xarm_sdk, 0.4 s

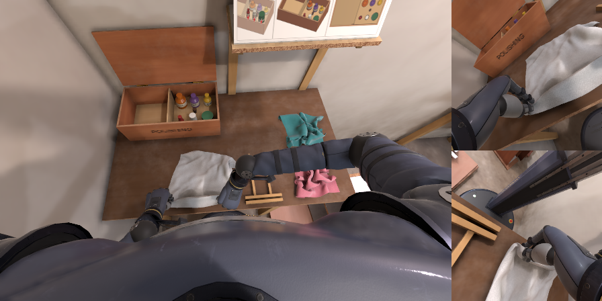R 241 -22 41, 28 28 -92, -94 26 -21, 0, tips 18 50 124, 27 54 127, 5 39 118, -10 42 56, -22 41 51. L 247 200 43, 7 0 -100, -100 1 -7, 0, tips 15 -38 126, 24 -50 126, 6 -53 126, -10 -43 56, -22 -42 51. Base. Head -6 66. Camera 109 -6 781, 41 -4 -91, -10 -100 0
right.set_servo_cartesian([241.4, -22.3, 41.1, -167.2, 19.4, -100.9])
right.set_gripper_position(0)
right.move_thumb(17.6, 50.5, 123.6)
right.move_index(26.7, 54.1, 126.8)
right.move_middle(5.0, 38.8, 118.4)
right.move_ring(-9.9, 42.5, 55.8)
right.move_little(-21.8, 41.5, 50.9)
left.set_servo_cartesian([247.2, 200.4, 42.5, -176.1, 0.1, -90.6])
left.set_gripper_position(0)
left.move_thumb(14.5, -37.7, 126.0)
left.move_index(24.1, -50.4, 125.8)
left.move_middle(5.8, -52.7, 125.9)
left.move_ring(-9.9, -43.3, 55.8)
left.move_little(-21.9, -41.6, 50.7)
base.move(0.0, 0.0, 0.0)
head.move(-5.7, 65.8)

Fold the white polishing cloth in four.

right.set_servo_cartesian([229.8, -20.9, 27.6, -167.3, 19.5, -100.9])
right.move_thumb(22.3, 92.4, 95.2)
right.move_index(16.1, 26.2, 113.0)
right.move_middle(4.3, 30.3, 111.9)
right.move_ring(-10.0, 42.7, 55.6)
right.move_little(-21.3, 41.3, 51.1)
left.set_servo_cartesian([236.4, 201.0, 29.0, -176.9, 0.1, -90.5])
left.move_thumb(15.6, -54.0, 120.9)
left.move_index(22.6, -44.6, 123.6)
left.move_middle(5.6, -46.7, 123.0)
left.move_ring(-10.1, -43.1, 55.6)
left.move_little(-21.2, -40.8, 51.4)
base.move(0.1, 0.0, 0.0)
